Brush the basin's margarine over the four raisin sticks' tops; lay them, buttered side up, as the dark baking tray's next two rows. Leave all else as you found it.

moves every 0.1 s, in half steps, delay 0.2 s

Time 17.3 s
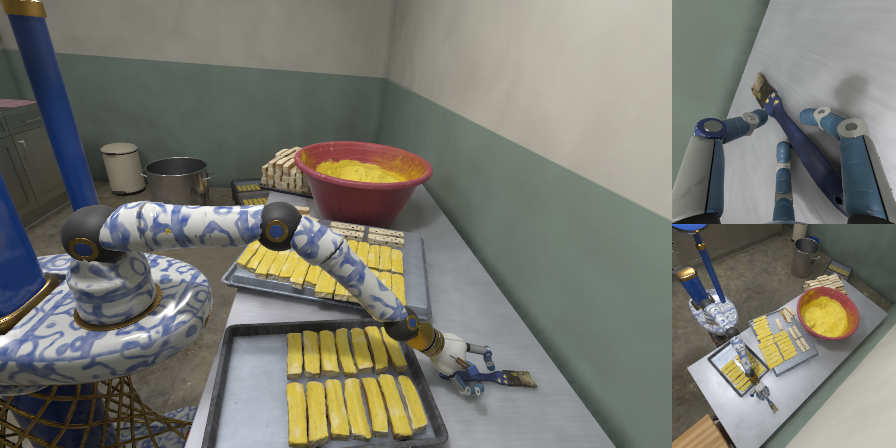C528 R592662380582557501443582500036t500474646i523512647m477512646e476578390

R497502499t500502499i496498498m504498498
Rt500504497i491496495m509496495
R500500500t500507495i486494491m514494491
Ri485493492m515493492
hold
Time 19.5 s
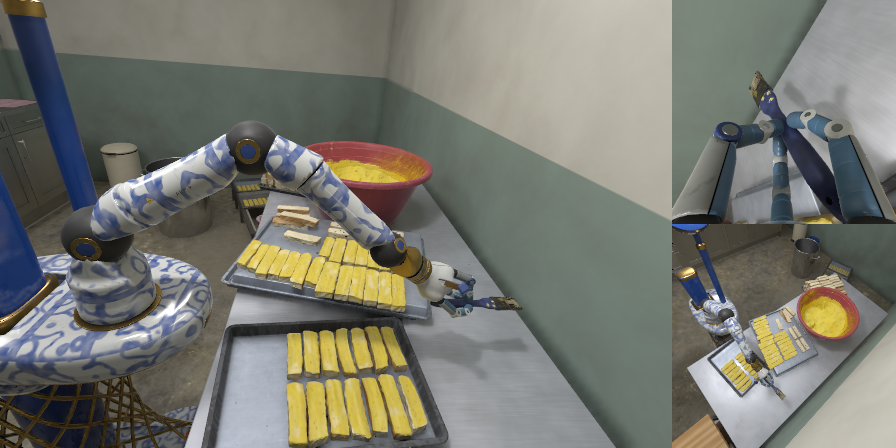C528 R580622400581557511443582492012t500491641i516503645m484504644e463542395

R452416568501484502500
R451416569500486500500
R449416572500490500500
R451420569501492502500
R456426561
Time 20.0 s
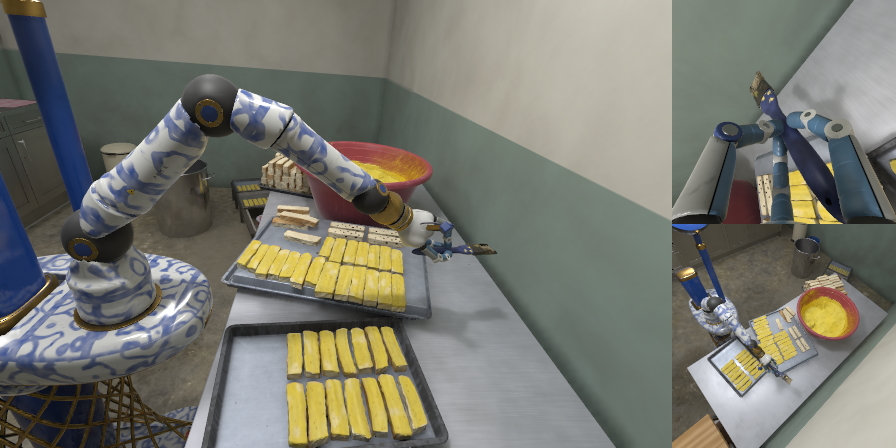C528 R568598419579557522445582485012t500491641i516503645m484504644e450524390

R463438552
R473454542500500500500
R484470525500502500500
R491484512
hold
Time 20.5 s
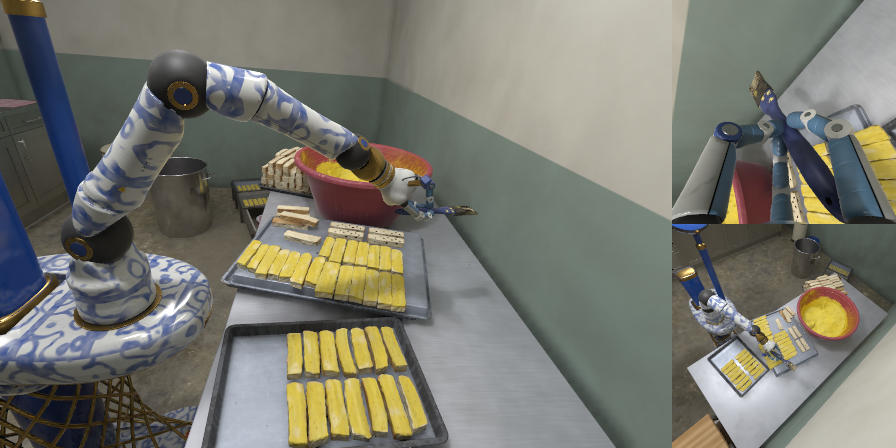C528 R558581433579557523445582484012t500491641i516503645m484504644e440516386

hold
hold
B500501500
R500500500 B500505500
B500511500
B500517500
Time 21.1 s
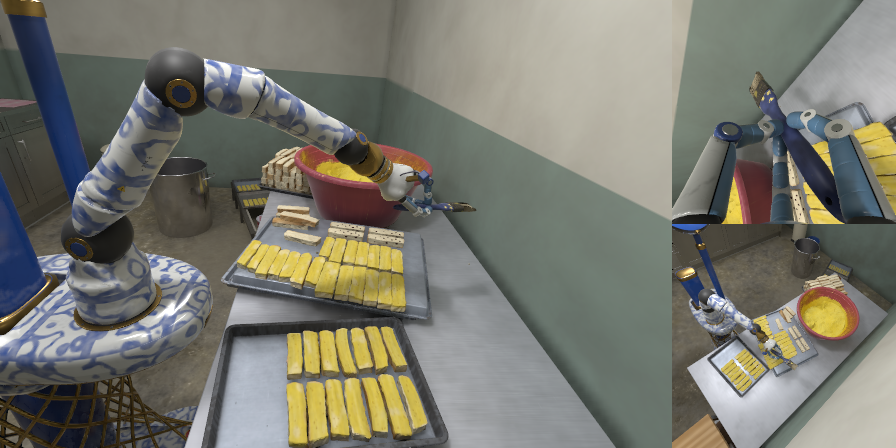C528 R557581434579557523445582484012t500491641i516503645m484504644e439516386

B501523500
B501528500
B500532500
B500537501
B501542501
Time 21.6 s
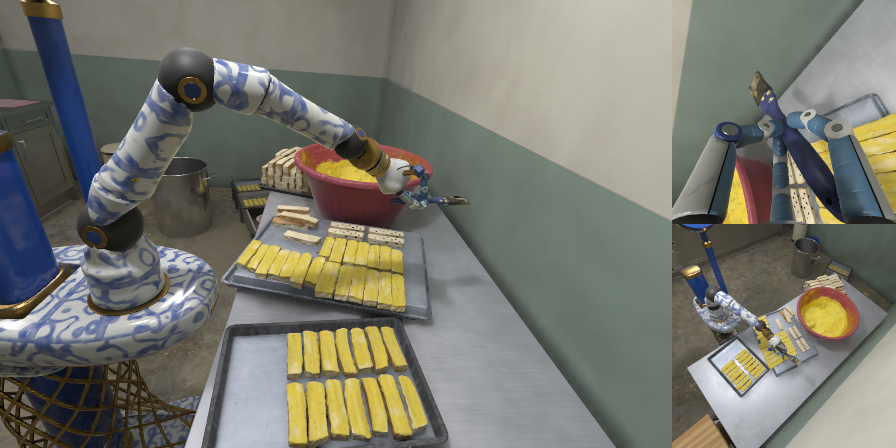C528 R557581446579557523445582484012t500491641i516503645m484504644e439516396

B501546500
B501548500
B501551500
B501553501
B501554501
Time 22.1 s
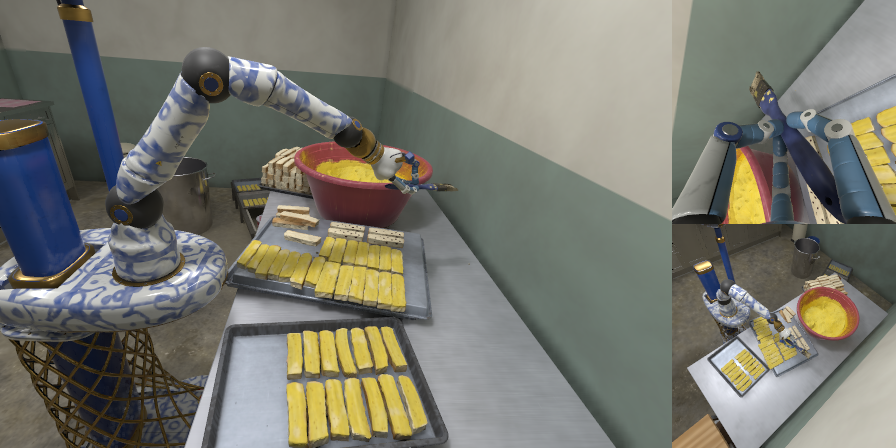C528 R556581473579557523445582484012t500491641i516503645m484504644e439516425

B501554500
B501554500
B501554501
B501552501
B500550500
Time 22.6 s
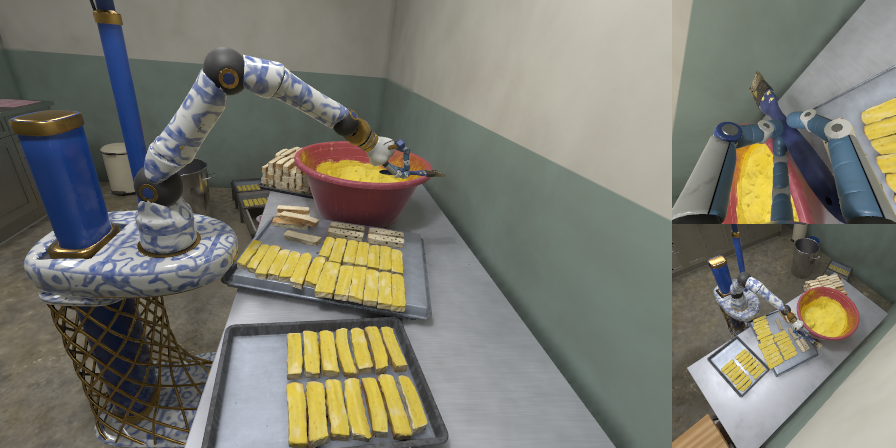C528 R556581500579557523445582484012t500491641i516503645m484504644e438516448

B500547500
B501544500
B501540500
B501536500
R499498498 B500531501
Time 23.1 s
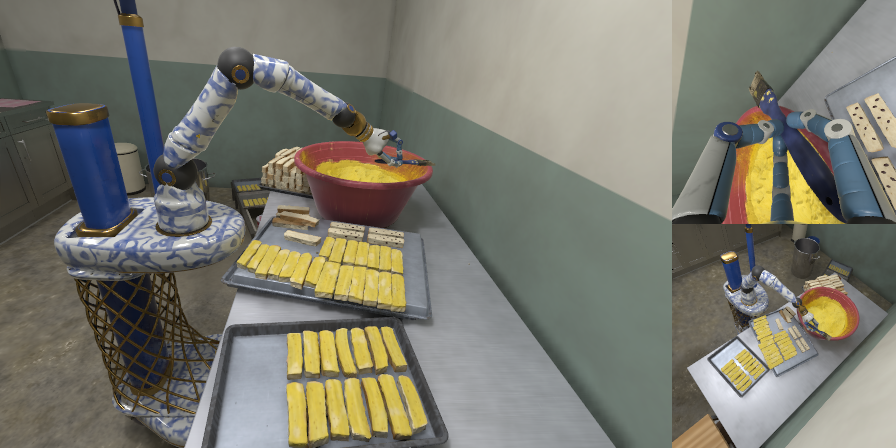C528 R555581528578557523445582484012t500491641i516503645m484504644e437516479

B500526501
B500521500
B501515500
B500509500
hold
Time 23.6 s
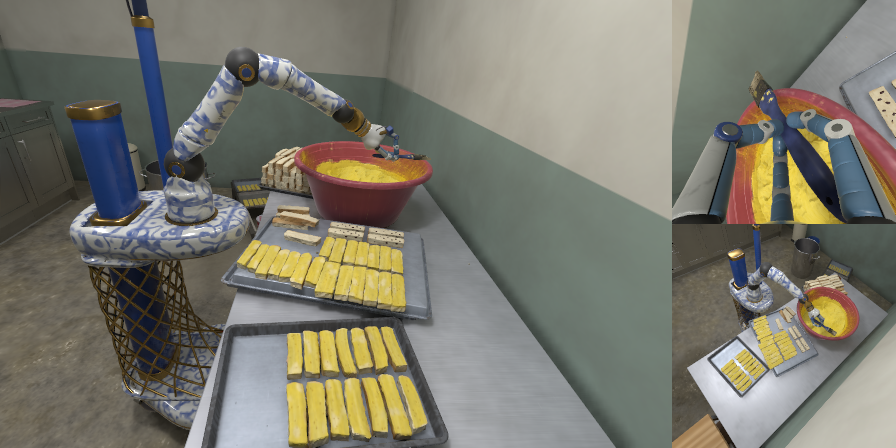C528 R555581542579557523445582484012t500491641i516503645m484504644e437516492

hold
hold
hold
hold
hold
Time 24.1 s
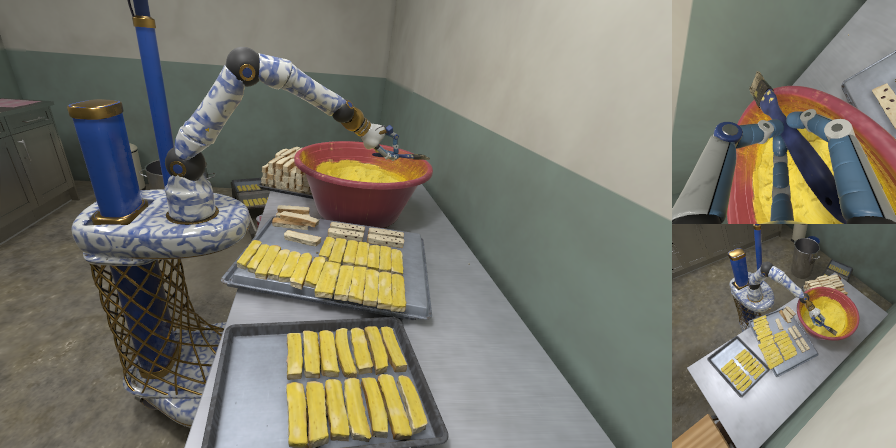C528 R555581542578557523445582484012t500491641i516503645m484504644e437516493

R498500501
R486498509
R471496521499498503500
R450496539498496505500
R434498552498494507500
R417500564496496506500
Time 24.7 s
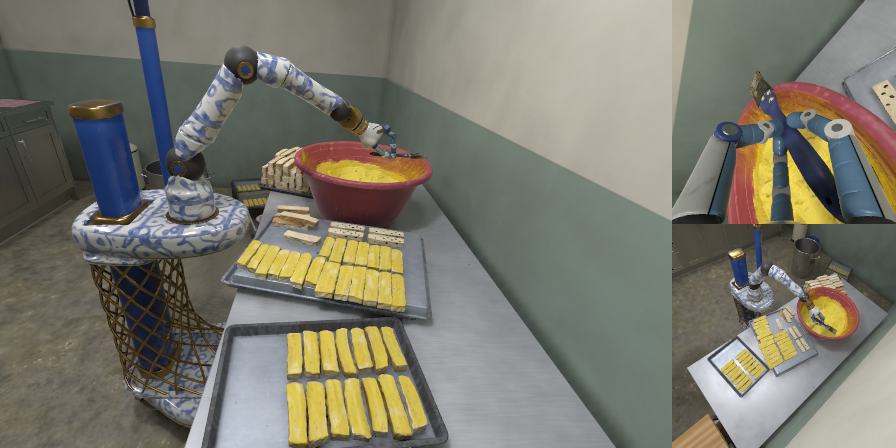C528 R552581544578558524444581483012t500491641i516503645m484504644e435515494

R407500572496496506500
R404502575498496505500
R404506575
R405508573499498503500
R403508573498498501500
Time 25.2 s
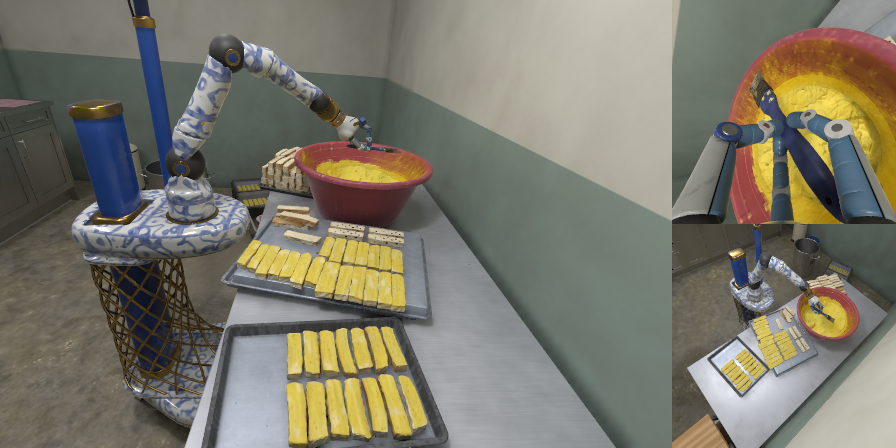C528 R527581564574562525441578479012t500491641i516503645m484504644e421508502

R401510572500498500500
R401512572502496499500
R402510570501496497500
R400510566501496497500
R397510563501494497500
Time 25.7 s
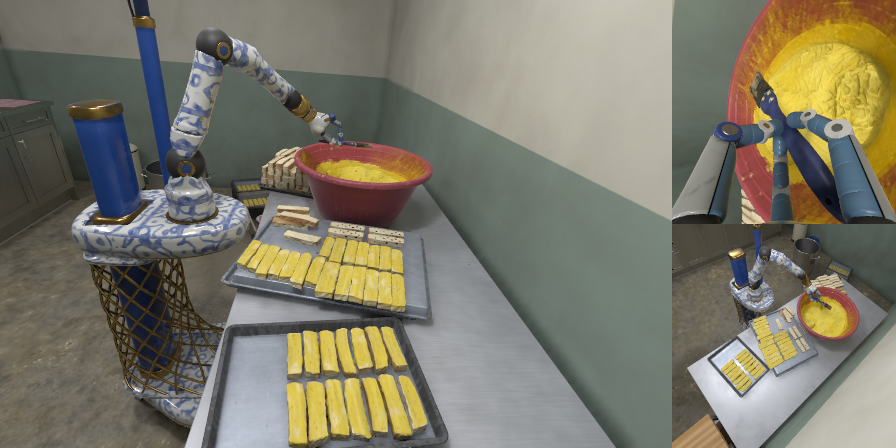C528 R503583582574562527442579478012t500491641i516503645m484504644e413506507

R396510559501492497500
R393508556501490497500
R391508552502488499500
R390508548502486499500
R390510542501484497500
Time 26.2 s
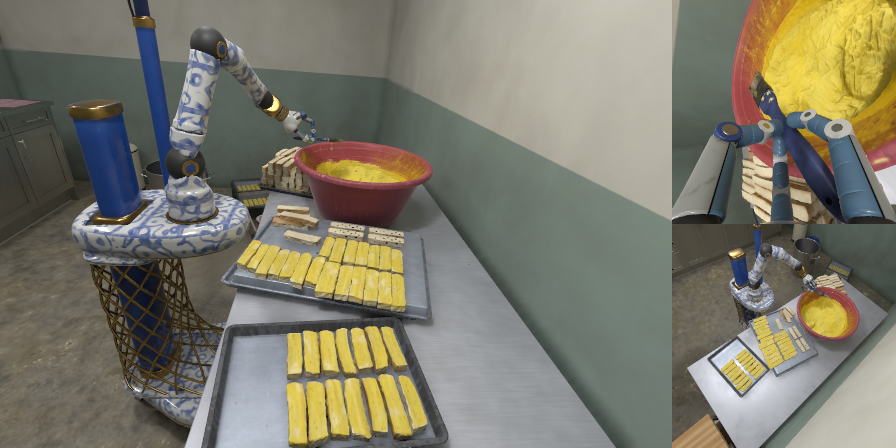C528 R474586598574559532446581475012t500491641i516503645m484504644e408506512

R388512536499484498500
R386516531500482500500
R387526522501480502500
R393536511501482502500
R416550496499488503500
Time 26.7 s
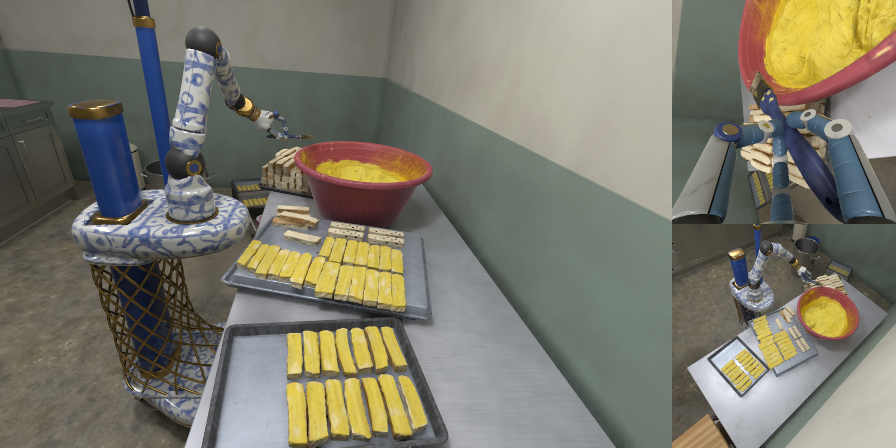C528 R441589611568558545452582468012t500491641i516503645m484504644e402506516

R441560483497492503500
R469556479
R488542483499500503500
R497522491
hold
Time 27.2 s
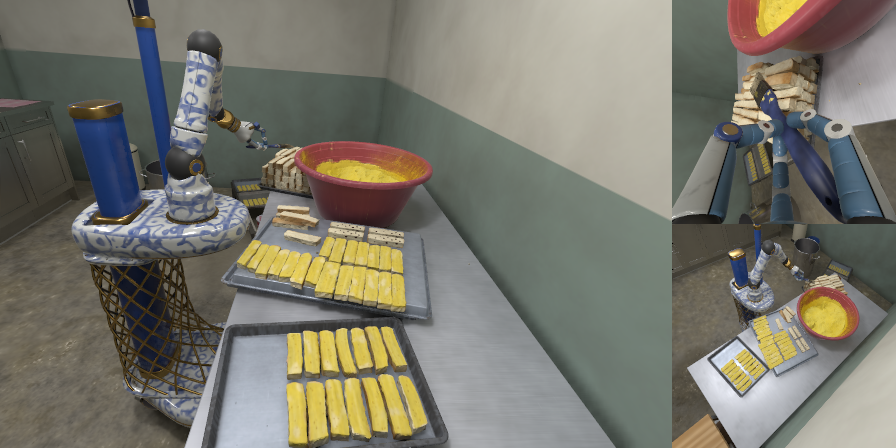C528 R423603608563559550454581463012t500491641i516503645m484504644e402508523

hold
hold
hold
hold
R502514495498500501500
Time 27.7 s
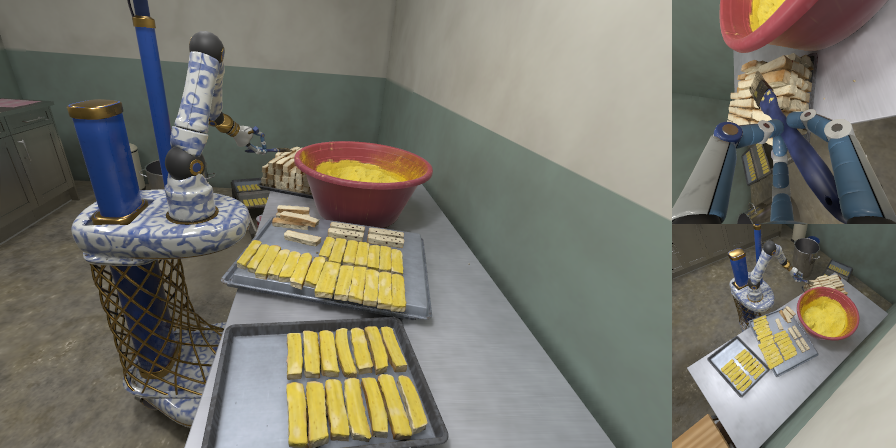C528 R423605608563560549453580463012t500491641i516503645m484504644e403508523

R504530488
R512552481498500501500
R520570474496502501500
R528580473497504503500
R537586472499506503500
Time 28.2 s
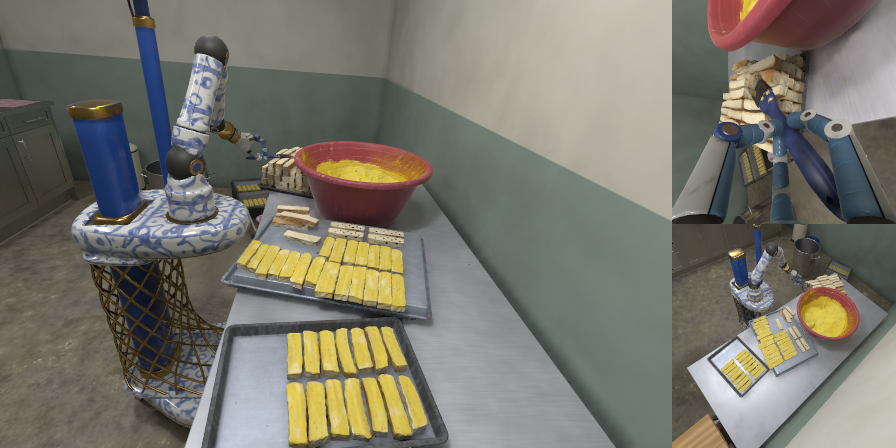C528 R426615604563561548452579462012t500491641i516503645m484504644e406512529

R542588470500506500500
R544584474500506500500
R545584473500506500500
R544582474
R541574477501500497500
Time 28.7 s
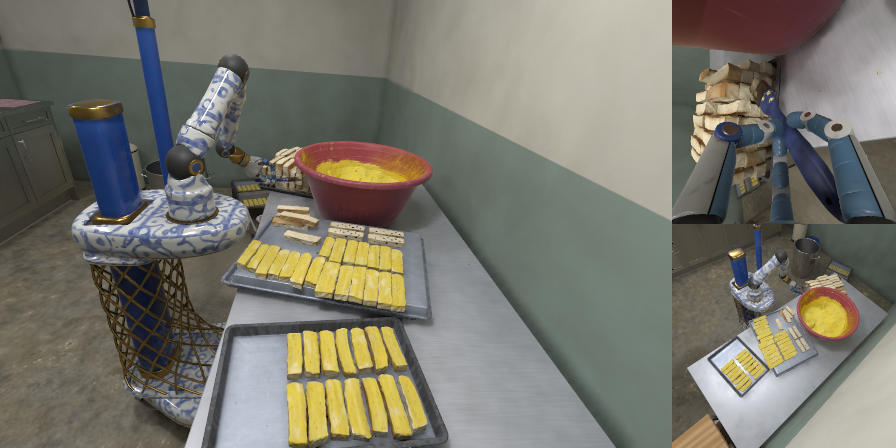C528 R437639596565562544449578464012t500491641i516503645m484504644e419526543

R537566480503500497500
R531554485505498496500e548562521
R526544489505496496500e553560511
R519532493505496496500e544548503
R513522495503498497500e532538501
